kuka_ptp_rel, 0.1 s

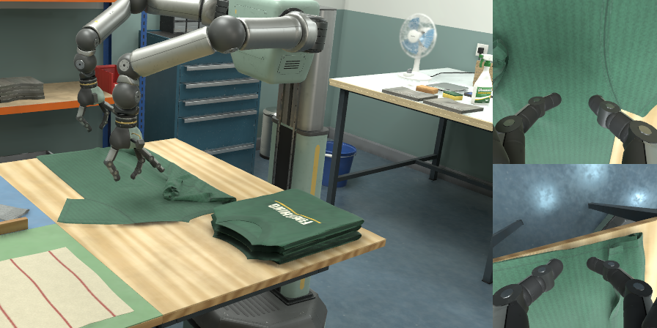R joints 98 40 -124 82 -69 15 -48, 543 -327 87, -15 -1 -99, -99 1 15, 27, tips 0 -23 145, 23 102 129, 0 22 147, -23 103 129. L joints 95 19 -120 69 -64 14 -37, 630 174 86, 0 0 -100, 100 1 0, 31, tips 0 25 145, 23 -103 129, 0 -23 147, -23 -102 129. Torso joints 780. Base. Camera 1301 1819 733, -52 -79 -32, -85 53 8

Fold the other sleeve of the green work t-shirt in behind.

R: PTP_REL {A1 0.02, A2 0.04, A3 0.01, A4 0.07, A5 0.00, A6 -0.03, A7 0.03}
R: GRIP(27.1)
L: PTP_REL {A1 0.02, A2 0.04, A3 0.01, A4 0.08, A5 0.00, A6 -0.03, A7 0.03}
L: GRIP(30.4)
SET_base({forward 20.2, left 6.6, turn_left -1.61})
